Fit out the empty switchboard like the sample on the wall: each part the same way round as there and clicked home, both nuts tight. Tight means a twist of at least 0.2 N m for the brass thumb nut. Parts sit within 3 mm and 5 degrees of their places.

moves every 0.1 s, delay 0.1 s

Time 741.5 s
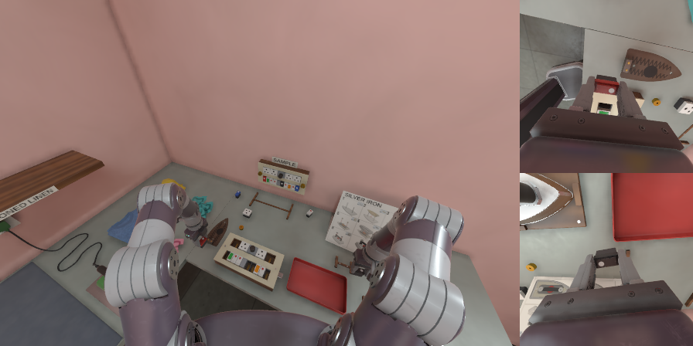C539 R597699330501600499403501523041e581578308 L432698362499600499542501591042e439582325

R447496529500482501500 L557492484
R443496531500480501500 L554503485
R442496530501480501500 L543514489
R439496528501480501500 L525523493
R438496525500480502500 L508524497
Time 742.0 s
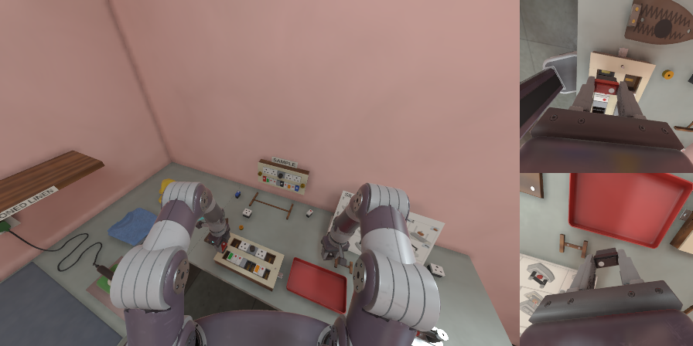C539 R571698345501600499400501491041e564577316 L455701356498600499542502591042e453581324

R438496521500479502500 L500516498
R437496516500478501500
R436495511500479501500
R435495506500479501500
R435496500500479502500
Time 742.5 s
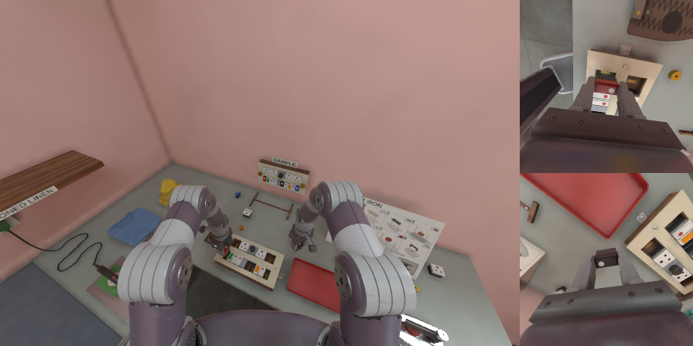C539 R539696354501600499411501454041e543577321 L456706356499600499542501591042e454586326

R436496494500479502500
R436496487500479502500
R437496482500479501500
R438498479500479501500
R440502478499479501500
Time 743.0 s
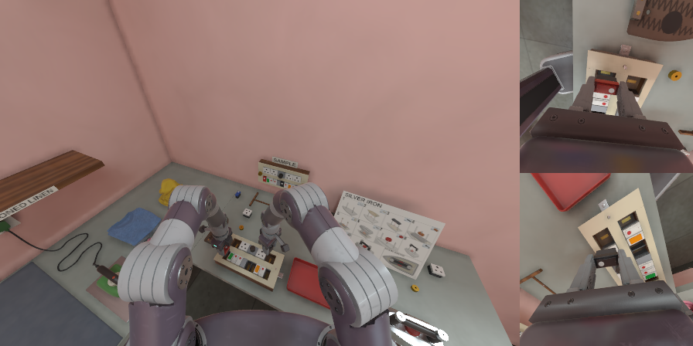C539 R506694349501600499435500424041e522577317 L456706356499600499542501591042e455586326

R448511481499480501500
R460520486500482502500
R478526492500489502500
R492526496
R500516498
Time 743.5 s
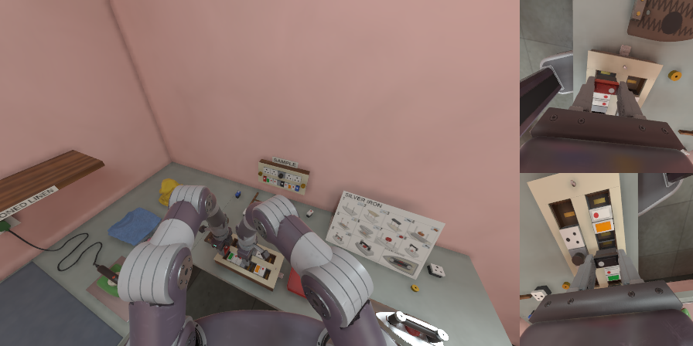C539 R485704342501600499459499409041e507585314 L456706356499600499542501591042e455586326

hold
hold
hold
hold
hold
hold
